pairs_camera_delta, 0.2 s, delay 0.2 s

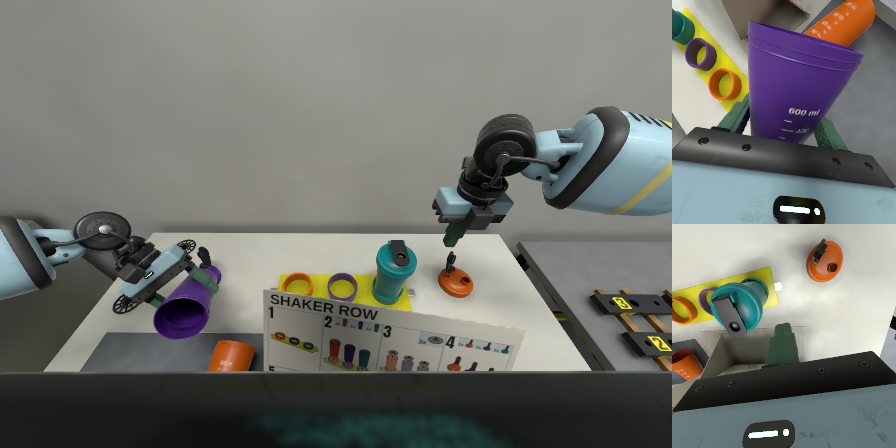R 240 34 470, -1 71 71, 100 0 1, 0. L -306 168 492, 53 72 43, -76 64 -13, 76. Base. Camera 616, 0 -71 -71

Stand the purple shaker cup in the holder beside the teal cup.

R: position x=+0 y=+1 z=+0 rotation rx=-0.1 ry=+0.0 rz=+0.0 grip=+1 | L: position x=+118 y=-48 z=+28 rotation rx=-16.5 ry=+2.9 rz=-16.5 grip=-21 | base forward=+0 left=+0 turn_left=+0.0
